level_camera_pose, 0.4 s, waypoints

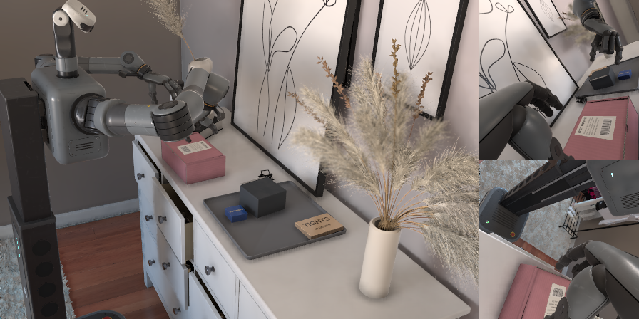R -112 743 1666, 23 84 49, -96 27 -1, 54, tips 16 -2 124, 28 94 125, 6 44 75, -13 40 67. L -265 731 1929, 32 91 -24, -87 39 29, 80, tips 17 2 124, 28 -94 124, 6 -95 124, -17 -94 121. Base. Camera 1922, 1 45 89, 100 -3 0
R472686666523584549404527499054t500500500i500500500m500500500r500500500 L434683732532591476413539529080t500500500i500500500m500500500r500500500 B500500500

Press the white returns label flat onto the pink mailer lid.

R472686667523584549404527499054m500500499r500500499 L434683732532591476413539529081m500499501
